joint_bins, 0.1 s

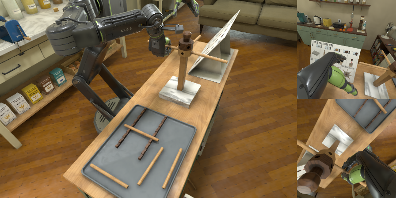R joints 100 69 -95 114 112 -70 145, 433 -190 1073, 18 89 -43, -12 -41 -90, 8, tips 15 31 125, 24 54 126, 6 54 126, -10 43 57, -22 41 52. L joints -44 141 53 130 54 -46 143, 465 53 1141, 21 -62 -76, -95 -31 -1, 96, tips 15 12 123, 21 -106 124, 4 -106 125, -13 -107 122, -28 -104 102. Torso joints 458. Base. Camera 589 -935 1486, -24 67 -70, 95 30 -3

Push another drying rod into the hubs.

128 128 128 127 128 128 127 0 128 128 128 128 128 128 128 128 128 128 128 128 128 128 128 128 128 128 128 128 128 128 255 128 128 128 128 128 128 128 128 128 128 128 128 128 128 128 128 128 128 128
